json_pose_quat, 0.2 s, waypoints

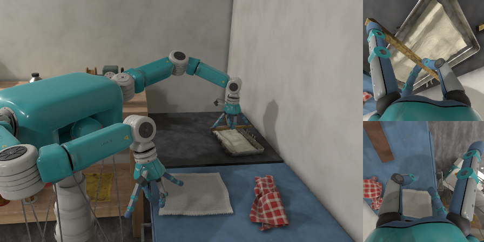R 517 -100 156, 25 2 -97, -93 27 -24, 31, tips 0 -22 123, 93 0 111, 0 22 123, -93 0 111. L 393 677 72, 0 0 -100, -75 66 0, 4, tips 0 4 122, 90 0 114, 0 -13 122, -89 0 114. Base. Camera 951 -670 698, -49 78 -39, 84 54 3
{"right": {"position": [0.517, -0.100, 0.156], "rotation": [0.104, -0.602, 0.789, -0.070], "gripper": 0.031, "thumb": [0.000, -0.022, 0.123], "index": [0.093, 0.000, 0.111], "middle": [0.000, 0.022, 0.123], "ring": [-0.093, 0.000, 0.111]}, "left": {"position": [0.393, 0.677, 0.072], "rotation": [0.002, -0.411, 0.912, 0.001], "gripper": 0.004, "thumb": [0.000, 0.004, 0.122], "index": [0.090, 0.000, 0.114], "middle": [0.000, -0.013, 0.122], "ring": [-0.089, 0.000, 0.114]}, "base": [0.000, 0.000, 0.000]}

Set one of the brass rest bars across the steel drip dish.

{"right": {"index": [0.096, 0.000, 0.109], "ring": [-0.096, 0.000, 0.108]}, "left": {"position": [0.402, 0.674, 0.067], "rotation": [0.003, -0.411, 0.912, 0.001], "gripper": 0.000, "thumb": [0.000, -0.021, 0.100], "index": [0.085, 0.000, 0.118], "middle": [0.000, 0.024, 0.088], "ring": [-0.084, 0.000, 0.118]}}
